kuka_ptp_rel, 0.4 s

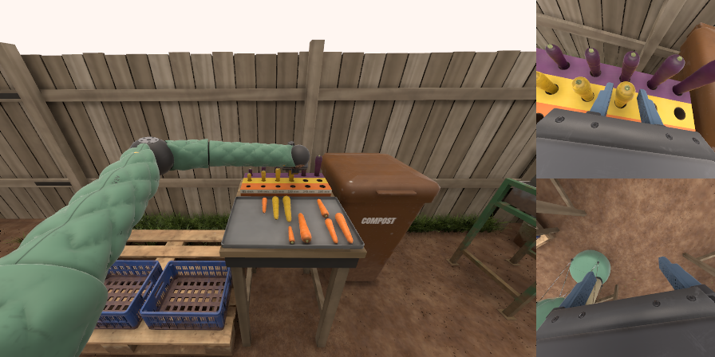R joints 35 126 -26 124 122 -85 14, 426 -606 294, 0 0 -100, 0 -100 0, 110. L joints 97 28 -100 92 -136 73 -94, 988 72 118, 76 16 -63, 20 -98 0, 43. Torso joints 511. Base. Head 12 27. Camera 149 16 499, 87 19 -46, 21 -98 0

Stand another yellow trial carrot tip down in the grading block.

L: PTP_REL {A1 0.56, A2 0.04, A3 2.06, A4 -1.36, A5 9.94, A6 1.66, A7 -4.98}
